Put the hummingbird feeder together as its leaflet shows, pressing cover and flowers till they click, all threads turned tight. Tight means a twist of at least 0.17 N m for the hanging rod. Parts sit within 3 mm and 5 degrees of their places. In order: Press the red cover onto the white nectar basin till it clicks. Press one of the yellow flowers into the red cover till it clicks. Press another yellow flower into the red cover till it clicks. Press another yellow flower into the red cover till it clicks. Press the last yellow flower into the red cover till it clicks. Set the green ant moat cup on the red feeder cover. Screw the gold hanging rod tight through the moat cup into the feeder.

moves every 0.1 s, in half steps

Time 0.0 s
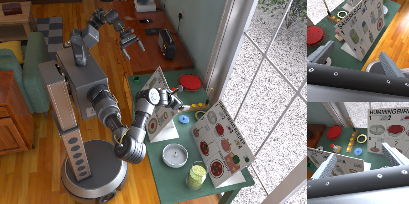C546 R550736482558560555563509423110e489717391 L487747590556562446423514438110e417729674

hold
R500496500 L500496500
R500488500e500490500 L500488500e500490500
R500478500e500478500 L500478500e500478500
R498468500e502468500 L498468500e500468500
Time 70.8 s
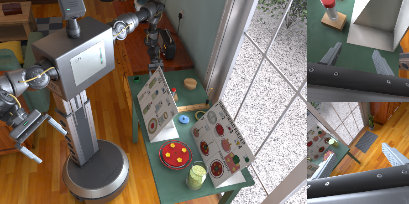C546 R427683369573560468453509412110e319664390 L522808597515577438403500477075e513690641

L391522572509506502500
L390516570506510501500
L392512568504512501500
L400508560502512502500
L419506550502512502500e483536506
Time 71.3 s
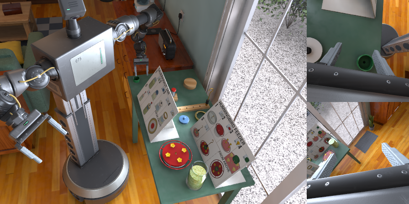C546 R427683369573560468454509412110e319664390 L494812615509580441401500485075e512700640

L442504535
L462502522502506500500
L483500508
hold
hold
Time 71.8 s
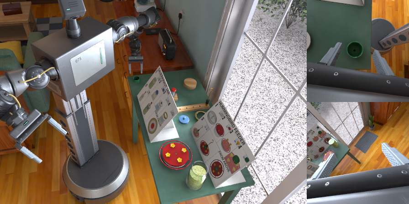C546 R427683369573560468453509412110e319664390 L485812620506581442400501490075e509704641

hold
L503516493
L505532487
L507542484
L506546489
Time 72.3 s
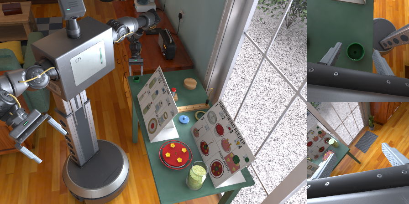C546 R427683369573560468453509412110e319664390 L486817618506581442400500490075e509709640

L503538493
L502526498
L500512500
hold
hold
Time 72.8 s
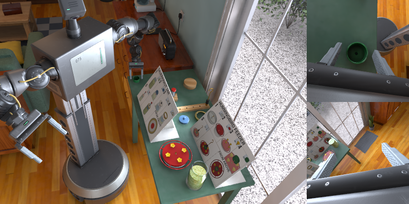C546 R427683369573560468453509412110e319664390 L486824617506581442400500490075e507714639

L500500500500500502465
hold
L500500500500500500500
hold
hold
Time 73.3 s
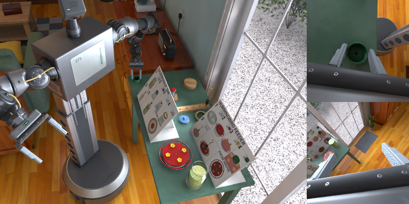C546 R427683369573560468453509412110e319664390 L486824617506581442400500490051e508714639

hold
hold
hold
L504484499
L511468496
L537462484500502500500
